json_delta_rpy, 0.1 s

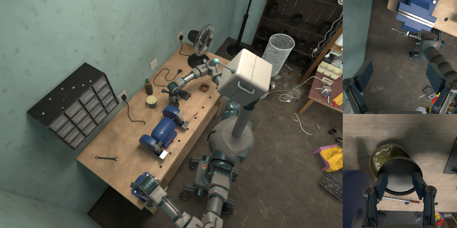R 450 -290 96, 0 0 -100, -21 -98 0, 53. L 337 420 322, 0 0 -100, 0 -100 0, 96. Base. Camera 148 574 1472, 19 -48 -86, -95 -29 -4

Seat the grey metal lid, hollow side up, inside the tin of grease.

{"right": {"position": {"x": 0.6, "y": 1.8, "z": -3.1}}}
